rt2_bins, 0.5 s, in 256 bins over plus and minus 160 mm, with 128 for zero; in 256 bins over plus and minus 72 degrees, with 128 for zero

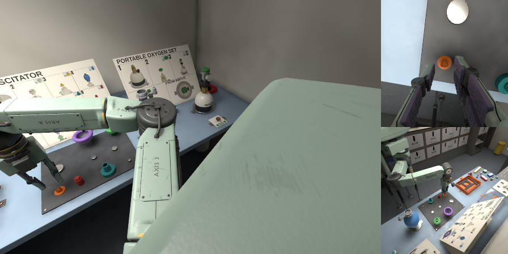R 712 -28 64, 0 1 -100, -14 -99 -1, 32. Base. Camera 204 -69 515, 43 -61 -67, -82 -57 0

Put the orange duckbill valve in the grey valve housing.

0 128 129 112 128 128 125 187 128 128 128
